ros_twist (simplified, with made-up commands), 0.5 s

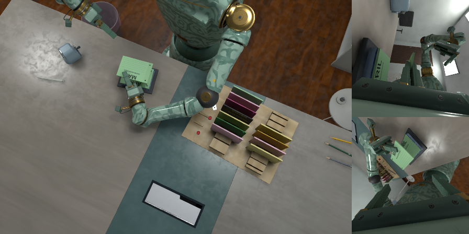R 415 -189 985, -12 62 -77, -28 -77 -57, 110. L 500 -69 855, -51 -86 5, -7 10 99, 5. Base. Camera 765 429 1991, -20 -17 -96, -59 81 -2

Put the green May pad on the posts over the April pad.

right_twist: {linear: {x: 0.000, y: 0.000, z: 0.000}, angular: {x: 0.00, y: 0.00, z: 0.00}}
right_gripper: {position: 0.110}
left_twist: {linear: {x: 0.000, y: -0.001, z: -0.066}, angular: {x: 0.00, y: -0.01, z: 0.00}}
left_gripper: {position: 0.029}
cmd_vel: {linear: {x: 0.000, y: 0.000}, angular: {z: 0.000}}
